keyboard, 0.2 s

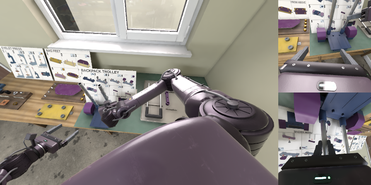R -211 558 318, -35 56 75, -91 -1 -41, 18. L -416 569 142, 25 56 79, 95 0 -31, 110. Base. Head -30 54. Camera 710, 0 81 59, 100 0 0

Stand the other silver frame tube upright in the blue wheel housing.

R> w1 z18
